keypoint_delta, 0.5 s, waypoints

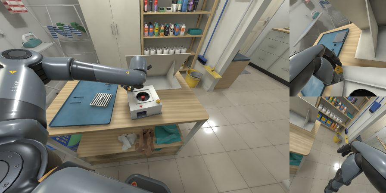R 488 140 133, 0 100 1, 25 -1 97, 96, tips 17 -13 122, 29 106 123, 6 107 125, -18 107 121. L -97 404 472, 1 100 0, 78 0 -62, 19, tips 15 -28 123, 25 -64 124, 6 -63 125, -13 -40 66. Base. Head 15 45. Camera 512, 0 71 70, 100 0 0

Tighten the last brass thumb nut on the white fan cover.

R501500500500501500500501500t500500500i500500500m500500500r500500500 L501500501481501506518501491t504474491i499514495m500515494r500500495 B500500500
